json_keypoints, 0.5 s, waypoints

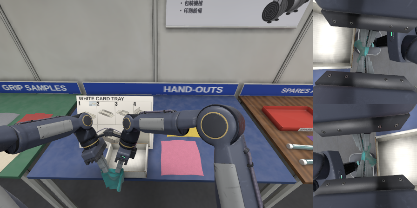R 382 160 923, -34 34 -88, 93 1 -36, 3. L 381 214 923, -34 -35 -87, -93 -1 36, 3. Base. Camera 60 2 1511, 80 0 -61, 0 -100 0
{"right": {"points": [422.1, 119.5, 1028.4, 370.9, 160.0, 927.1, 392.1, 160.2, 919.0]}, "left": {"points": [421.9, 256.3, 1027.9, 370.6, 214.2, 927.2, 392.0, 214.4, 918.9]}, "base": [0.0, 0.0, 0.000]}

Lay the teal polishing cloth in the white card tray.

{"right": {"points": [513.6, 118.0, 974.0, 469.5, 159.2, 869.8, 489.0, 159.3, 863.6]}, "left": {"points": [512.7, 254.7, 973.4, 468.4, 212.9, 869.4, 487.9, 212.9, 863.1]}}
